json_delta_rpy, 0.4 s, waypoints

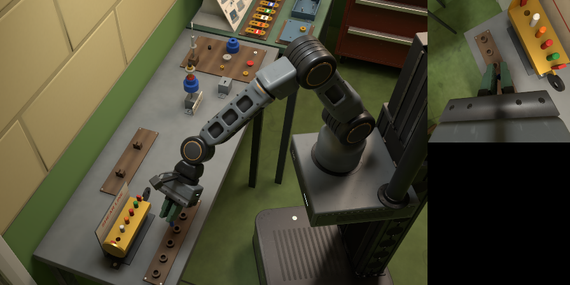R 583 218 104, 47 50 -73, 73 -68 0, 11. Base. Camera 524 850 1128, -6 -64 -76, -99 11 -1

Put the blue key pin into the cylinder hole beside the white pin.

{"arm": {"position": {"x": 95.3, "y": 37.6, "z": 41.0}, "rotation": {"roll": 0.2, "pitch": 0.2, "yaw": -6.6}, "grip": 0.00}}
